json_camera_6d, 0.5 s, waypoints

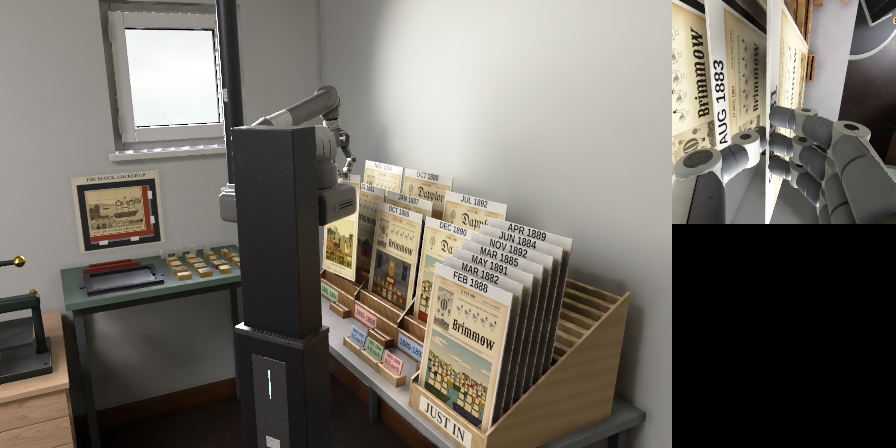R 14 -180 2174, 16 97 20, -88 23 -41, 0, tips 0 -26 176, 30 -6 167, 0 -6 167, -30 -6 167. Base. Camera 820, -3 -97 -23
{"arm": {"position": [0.014, -0.180, 2.174], "rotation": [0.444, 0.116, -0.889, -0.883, 0.228, -0.411], "gripper": 0.000, "thumb": [0.000, -0.026, 0.176], "index": [0.030, -0.006, 0.167], "middle": [0.000, -0.006, 0.167], "ring": [-0.030, -0.006, 0.167]}, "base": [0.000, 0.000, 0.000]}

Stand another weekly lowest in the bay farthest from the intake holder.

{"arm": {"position": [0.014, -0.162, 2.178], "rotation": [0.445, 0.118, -0.888, -0.882, 0.229, -0.412], "gripper": 0.000, "thumb": [0.000, 0.001, 0.164], "index": [0.030, -0.020, 0.158], "middle": [0.000, -0.020, 0.158], "ring": [-0.030, -0.020, 0.158]}, "base": [0.000, 0.000, 0.000]}
